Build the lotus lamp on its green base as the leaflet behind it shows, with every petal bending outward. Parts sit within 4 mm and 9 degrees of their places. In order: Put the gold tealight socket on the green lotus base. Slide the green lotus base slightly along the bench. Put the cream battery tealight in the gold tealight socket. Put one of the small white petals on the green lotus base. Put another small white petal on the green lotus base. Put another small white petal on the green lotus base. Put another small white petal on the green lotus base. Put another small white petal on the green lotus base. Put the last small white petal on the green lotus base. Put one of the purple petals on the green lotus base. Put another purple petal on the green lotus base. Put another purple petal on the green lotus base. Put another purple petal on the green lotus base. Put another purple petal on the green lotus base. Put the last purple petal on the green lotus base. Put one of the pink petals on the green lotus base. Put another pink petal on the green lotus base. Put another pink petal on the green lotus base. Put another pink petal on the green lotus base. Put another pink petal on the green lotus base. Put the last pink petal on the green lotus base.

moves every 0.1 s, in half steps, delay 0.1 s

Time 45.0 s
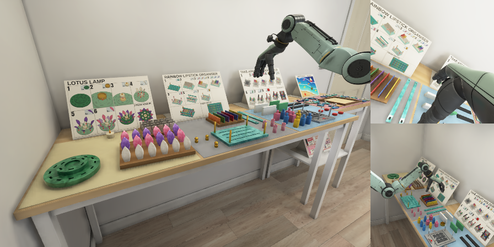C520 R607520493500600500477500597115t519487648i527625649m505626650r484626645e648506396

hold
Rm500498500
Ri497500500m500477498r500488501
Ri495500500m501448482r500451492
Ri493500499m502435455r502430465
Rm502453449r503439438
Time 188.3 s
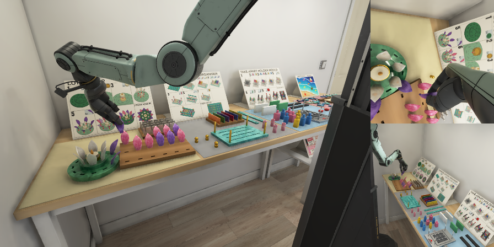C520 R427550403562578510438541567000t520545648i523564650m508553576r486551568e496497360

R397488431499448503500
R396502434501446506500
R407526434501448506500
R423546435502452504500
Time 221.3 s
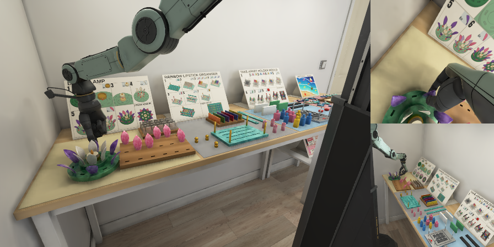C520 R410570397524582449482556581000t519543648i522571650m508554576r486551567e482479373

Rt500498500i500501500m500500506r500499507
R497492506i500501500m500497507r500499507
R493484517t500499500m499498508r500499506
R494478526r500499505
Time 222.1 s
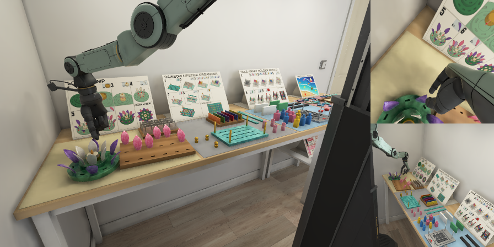C520 R412563407527582450483555582004t519540648i521573650m508552589r486548579e483477378

R568490566504490482500
R562500555505490484500
R551512536504492486500
R537518514501496490500
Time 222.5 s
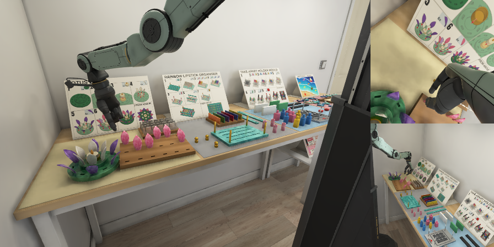C520 R426561419540580455483554582003t519540648i521573650m508552590r486548579e487480382

R524522498502498495500
R512516493
hold
hold
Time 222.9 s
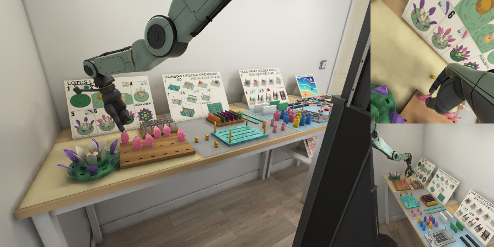C520 R431565420543579456484554583003t519540648i521573650m508552590r486548579e488482381

R506510494
R512520489
R515524485
R511520487t500501500i500499500
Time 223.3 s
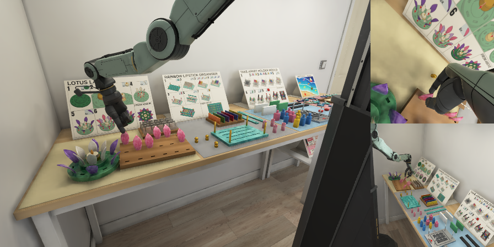C520 R432568418543579457484554583003t519540648i521573650m508552590r486548579e491485380

R507514492t500504500i500496500
hold
Rt500504500i500496500
Rt500503500i500496500
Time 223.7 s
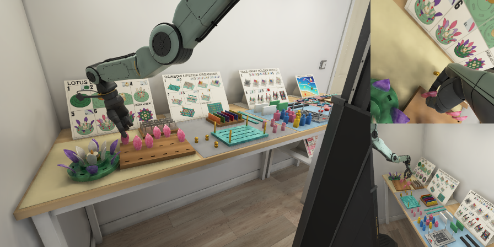C520 R433570417543579457484554583000t519543648i522569650m508552590r486548579e491486379

Rt500503500i500496500
Rt500504500i501495500
Rt500501499i500498499
Rt501505498i501495498m500500498r500500499
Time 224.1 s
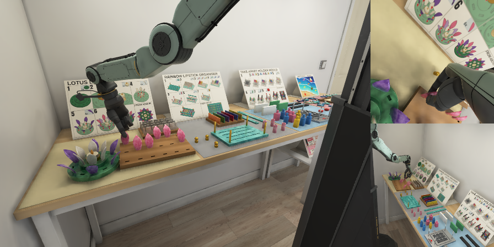C520 R433570417543579457484554583000t519545649i522566651m508552590r486548579e491486379

R500500500t501509496i501491496m500500496r500500496
R500496500
R500484500m500500496r500500496
R501472497500496500500t501509498m500500496r500500497
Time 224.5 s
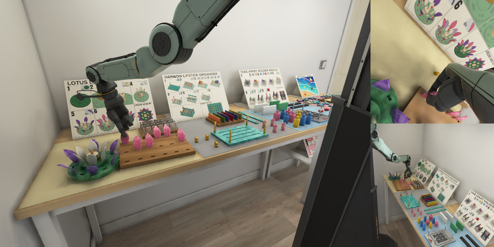C520 R433569417543579457484554583000t519546648i522565650m508552586r486548576e492487379

R501460490500484500500m500500496r500500497
R502456478500468500500m500500496r500501497
R502460462500444500500
R505466450499424498500m500500496r500501497
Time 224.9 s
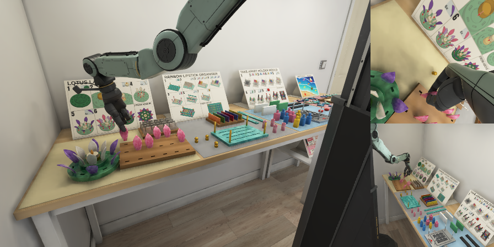C520 R434560414550580466468553578000t519546648i522566650m508552581r486549572e497494373

R506472444499416498500
R508478443497416499500m500500497r500501497
R511482444497416499500m500501498
R511482444499414498500
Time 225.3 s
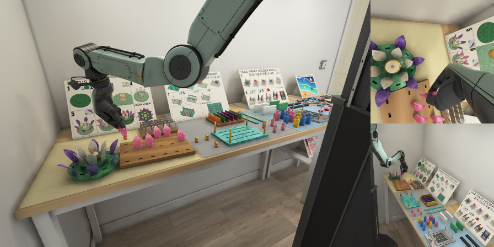C520 R436554403560580502428553544000t519546648i522566650m508553577r486550569e506503362

R511484444499414498500m500501498r500501499
R512488443499416498500
R513490445499416498500
R513490448499416498500
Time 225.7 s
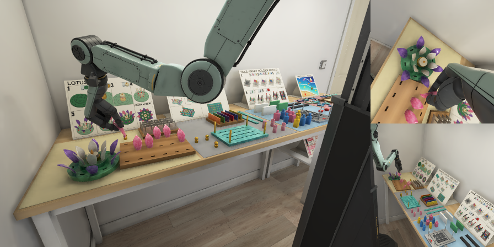C520 R437551392546580539416553491000t519546648i522566650m508554575r486551567e516510355

R513492449499416498500
R513496452499416498500
R511498453499416498500
R511500453499416498500
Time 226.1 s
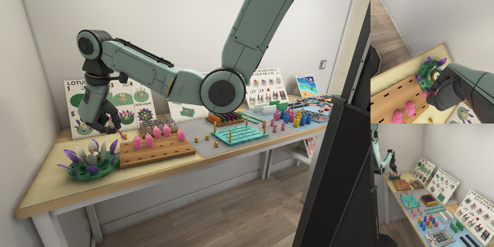C520 R439549382513579560439554442000t519546648i522566650m508554575r486551567e526514351

R511504458500416500500
R510508460498416501500
R508510464497418499500
R504514470499420498500
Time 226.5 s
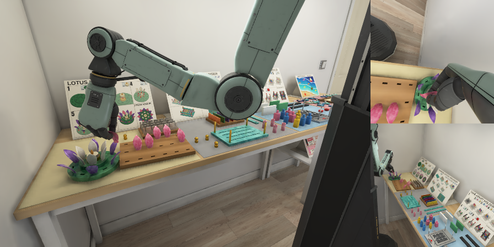C520 R440550372474579555487554417000t519546648i522566650m508554575r486551567e533516349

R500522475499420498500
R500528479497422499500
R501534486497426499500
R500542491499430498500
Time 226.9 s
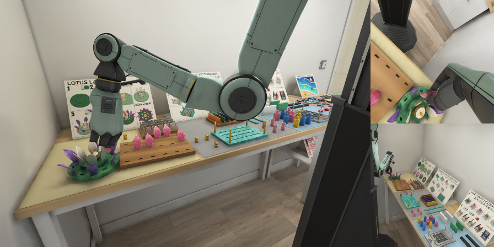C520 R439555366447580530537553424000t519546648i522566650m508554575r486551567e533516350

R499542494499448498500
R499536498499470498500
R500522500500486500500
R500508500
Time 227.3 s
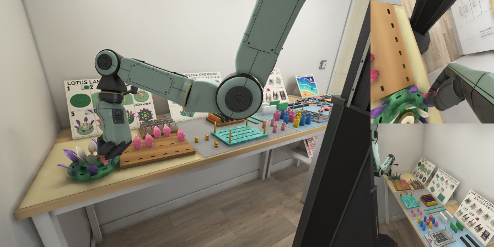C520 R438564364441580510561552441000t519546648i522566650m508554575r486551567e532516351

hold
hold
hold
R496504502
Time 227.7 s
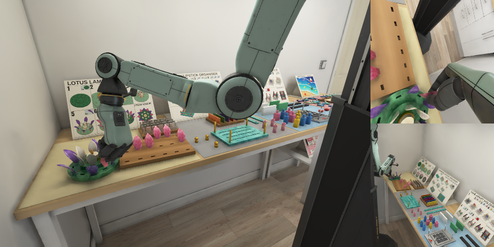C520 R438564364441580510561553441000t519546648i522566650m508554575r486551567e532516351

R495506503500502500500
R496506502
R497506504499502503500
R497506504
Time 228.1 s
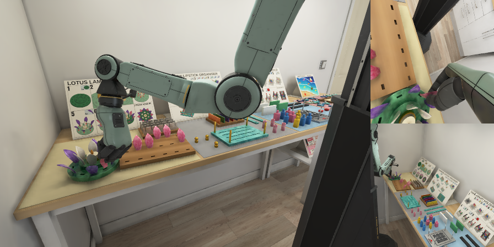C520 R437565365440580510560553440000t519546648i522566650m508554575r486551567e532516351

R496508502
R496508502
R500510500
R500510500
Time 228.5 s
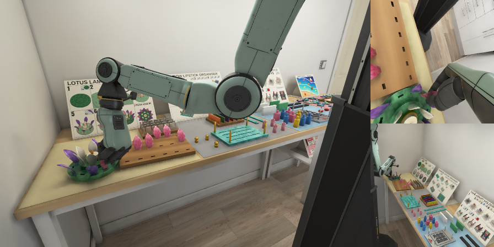C520 R437567365440579510560553440000t519546648i522566650m508554575r486551567e532516351

R500510500
R500510500
R500508500
R500506500
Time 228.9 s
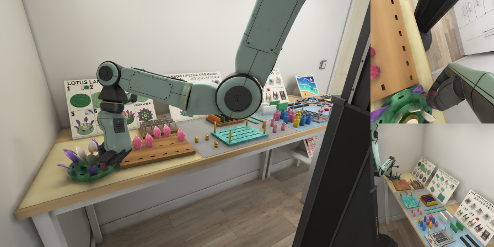C520 R437570365440579510560553440000t519546648i522566650m508554575r486551567e532516351

hold
hold
Rt502508497i501492497
Rt501503499i501497499
Rt500499500i500501500
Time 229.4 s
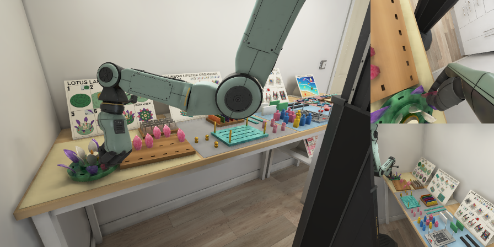C520 R437570365440579510560553440000t519546648i522566650m508554575r486551567e532516351

hold
Rt500499500
Rt500499500i500501500
Rt500498500i499502500
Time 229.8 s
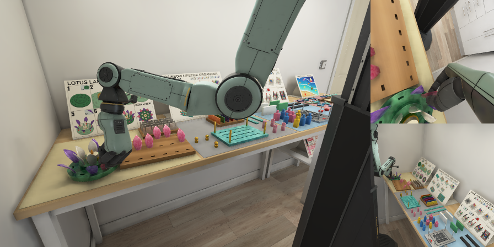C520 R437570365440579510560553440000t519545648i522567650m508554575r486551567e532516351

Rt500496500i499504500
Rm500500501r500500501
Rm500500502r500498506
Ri500502500m500499509r500499506
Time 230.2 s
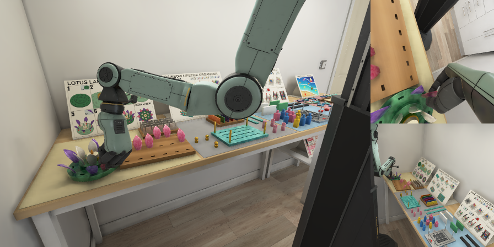C520 R437570365440579510560553440003t519541648i521571650m508554576r486551569e532516351

R508492498t501499500m500499506r500499506
R518484495m500499509r500499506
R526478493500506500500m500500506r500499506
R531474494500516500500m500500506r500499504
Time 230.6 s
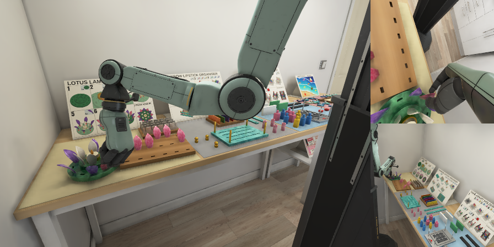C520 R440567364440579511559553439003t520540648i521572650m508552586r487549578e535517350

R531474503503536501500
R526476513503560501500
R517478523504574498500r500500501
R508480527504578498500
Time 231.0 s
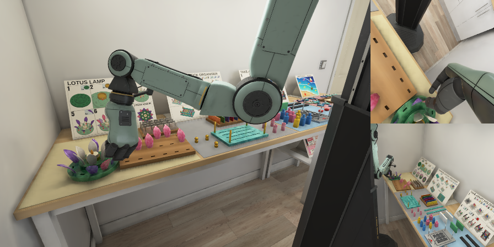C520 R446561368451579536529555421004t520540648i521572650m508552589r486549579e542518348

R502482529504580498500
R497484529504580498500
R494486531504580498500
R491488534503580496500
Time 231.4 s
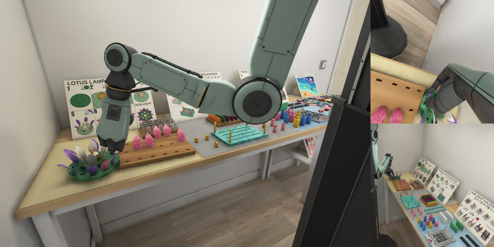C520 R447557376483578560479557420004t520540648i521572650m508552589r486549580e539518348

R490490535501580497500
R488490536501580497500
R489492538500580496500
R488494541500580496500
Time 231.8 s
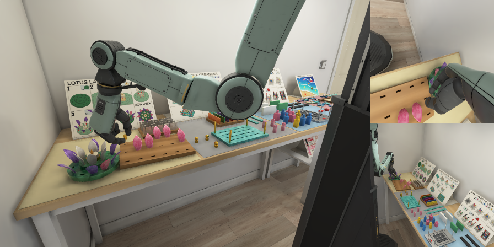C520 R447555384524578558438558447004t520540648i521572650m508552589r486549580e529515351

R489496542501580497500
R489498542501578497500
R490498544498578496500
R490500544499580498500
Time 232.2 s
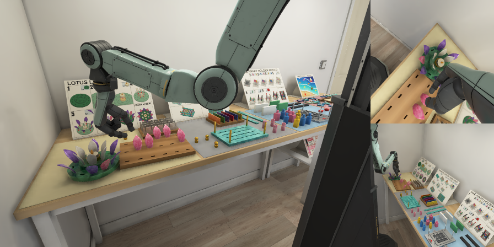C520 R446555393556577532421561492004t520540648i521572650m508552589r486549580e517510357

R493502545499580498500
R495504546497578499500
R497504545497578499500
R500506546497578499500
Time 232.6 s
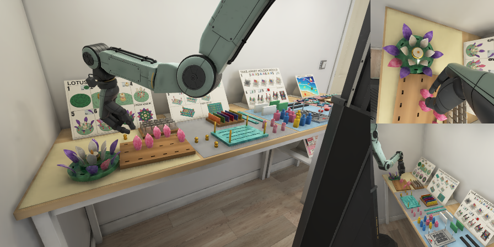C520 R445556401565575491432563538004t520540648i521572650m508552589r486549580e508504365

R503510544497580499500
R506514540497580499500
R510518535498576501500
R512522530496572502500
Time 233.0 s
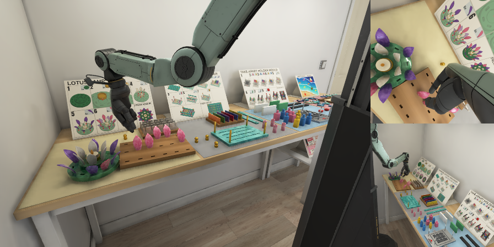C520 R446559409548574453467565569004t520540648i521572650m508552589r486549580e506500374

R514526517498556501500
R513524502500534500500
R509516495500516500500
hold
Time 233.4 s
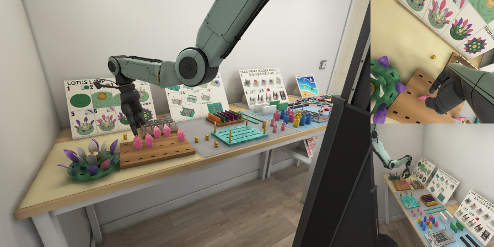C520 R448564410531573440489566574004t520540648i521572650m508552589r486549580e509501376

hold
R504510491
R509520484
R510522481
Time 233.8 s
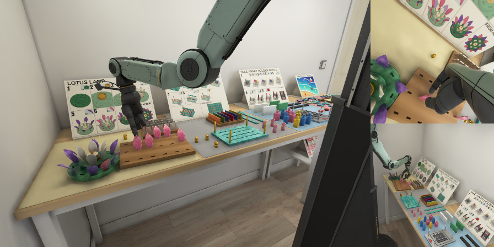C520 R449566408531573440489566574004t520540648i521572650m508552589r486549580e511503374

R508520482i500499500
R505512488t499504500i500496500
hold
Rt500504500i501496500
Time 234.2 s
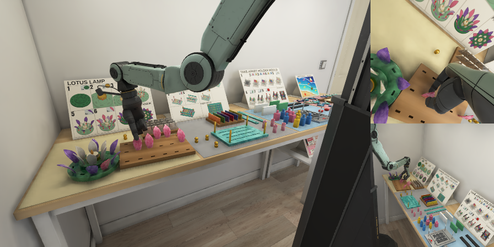C520 R450569406531574440489566575000t519543648i521570650m508552589r486549580e512504373

Rt500504500i500495500
Ri500496500
Rt500503500i500495500
Rt500501499i500498499
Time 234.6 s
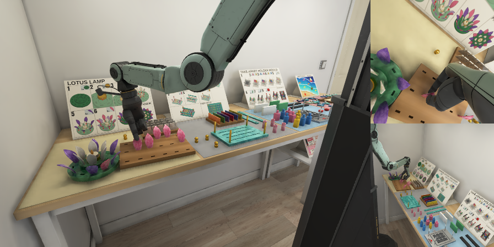C520 R450569406531574440489566575000t519545649i522566651m508552589r486549580e512504373

Rt501505498i501494498m500500498r500500498
Rt501509497i501492496m500500496r500500496
R500498500t501510497i501491497
R500486500m500500496r500500496
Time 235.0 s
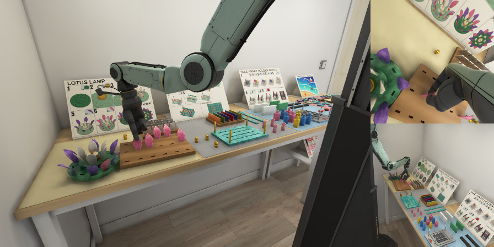C520 R450569406531574440489566574000t519546648i522565650m508553586r486549577e512504373

R500472500500502500500m500500496r500500497
R499466498499508503500m500500496r500500497
R495464496497518504500m500500496r500501497
R490472490495538507500
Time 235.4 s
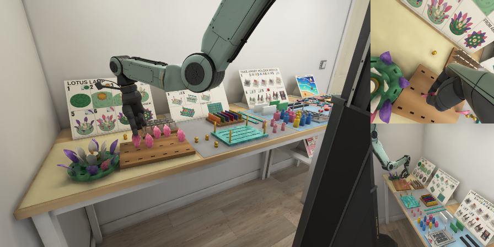C520 R449562405525574437493566575000t519546648i522565650m508553581r486549573e513505373

R489484483492558511500m500500496r500501497
R491492475492568511500
R494492469491572509500m500501497r500501497
R497492465492570507500
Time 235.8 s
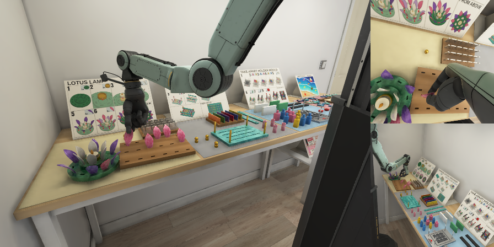C520 R445559400485571431523570567000t519546648i522565650m508553577r486550570e521509369

R499494464493568504500
R499498464494566501500r500501498
R497502465495564498500
R495504466496562493500
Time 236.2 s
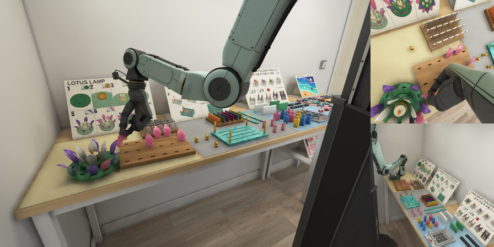C520 R443558392451568445552573545000t519546648i522565650m508554576r486551567e529514362

R493508470497560486500
R494514476496552480500
R495520487498530483500
R498522496499512489500
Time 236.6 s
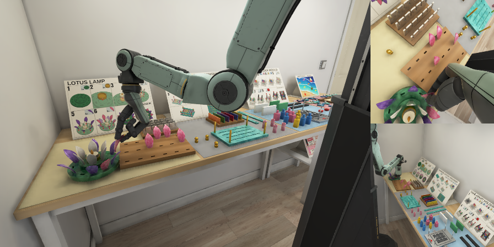C520 R442561388443574464573566520000t519546648i522565650m508554576r486552567e528514359

hold
hold
hold
R500500500
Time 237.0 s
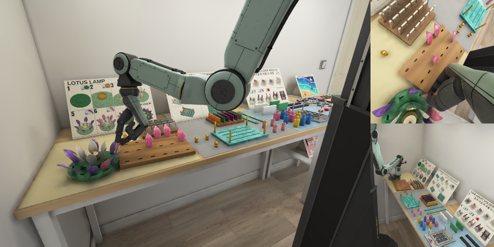C520 R442563388444575465574564519000t519546648i522565650m508554576r486552567e528514359

R497502499
R497504499
R496506497497502499500
R496508497
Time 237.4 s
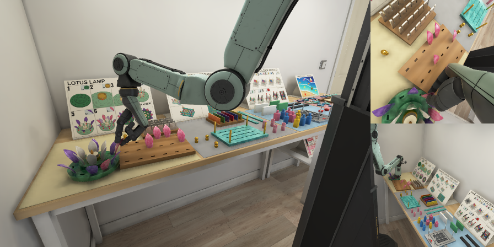C520 R441563387444575464575564518000t519546648i522565650m508554576r486552567e527514360

R496508497
R496506497
R496506497500502500500
R497508499
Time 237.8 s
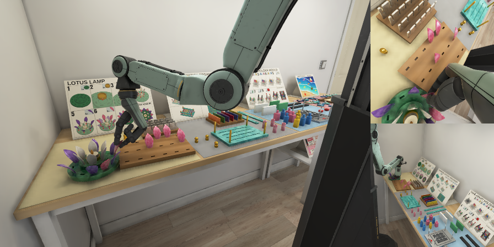C520 R440565387444575465575564517000t519546648i522565650m508554576r486552567e527514360

R500510500
R500510500
R500510500
R500510500
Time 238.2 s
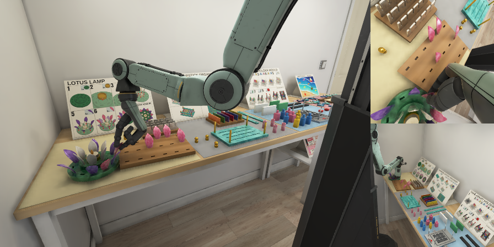C520 R440567387444575465575564516000t519546648i522565650m508554576r486552567e527514360

R500508500
R500504500t502509498
hold
hold
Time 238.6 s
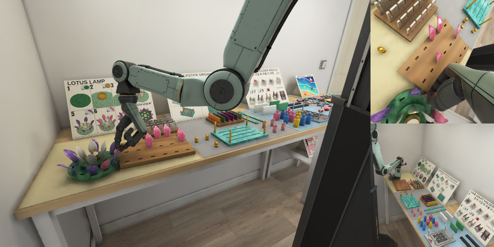C520 R440569387444575465575564517000t519546648i522565650m508554576r486552567e527514359

hold
Rt501505498i501494498
Rt500501500i500499500
Rt500499500i500501500
hold
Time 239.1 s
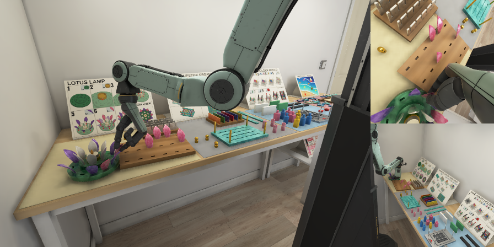C520 R440568387444575465575564517000t519545649i522566651m508554576r486552567e527514359

Rt500499500i500501500
Ri500501500
Rt500496500i499504500
Rt500494500i499506500m500500502r500498505
Rt500495500m500499508r500498506
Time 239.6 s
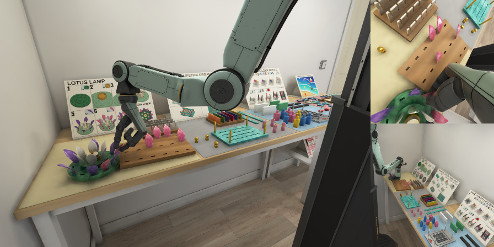C520 R440569387444575465575564517001t519542649i521570650m508554577r486551568e527514359

Rt501498500m500500507r500499506
Rm500500504r500499507
Rm500498505r500499506
R503498501m500498505r500499505
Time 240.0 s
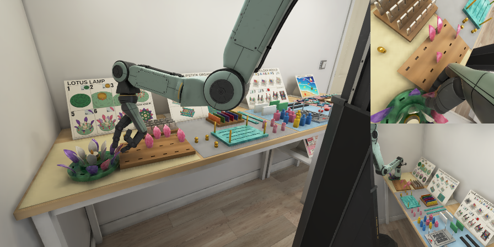C520 R440569387444575465575564517004t520540649i521573651m508553584r487549577e527514359

R510488506
R517478511500498500500m500501502
R521472518501494502500m500501502r500500501
R522474527502484504500
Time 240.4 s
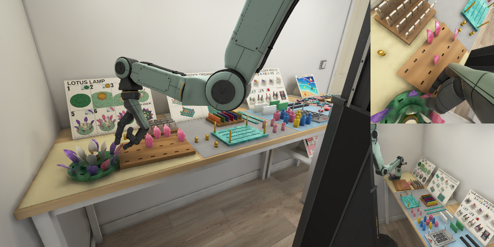C520 R443564389444575464574565518004t520540649i521573651m508552589r487549579e529514360

R515484540506464506500
R508492548508446507500
R506494545507440505500
R504494541507438501500
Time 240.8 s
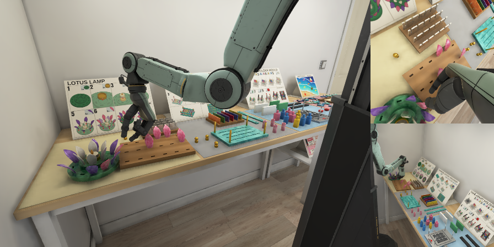C520 R447562398457574449559566546004t520540649i521573651m508552590r486549580e527513364

R506496540508434498500
R508496536507434496500
R511496533506434494500
R513496532507430492500
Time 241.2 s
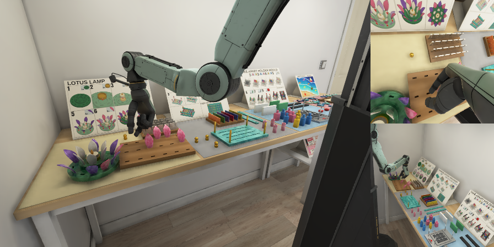C520 R450561406489577438529562572004t520540649i521573651m508552590r486549580e521509370

R516498530508428489500
R520502523508430486500
R522508515511436487500
R522516502509454491500
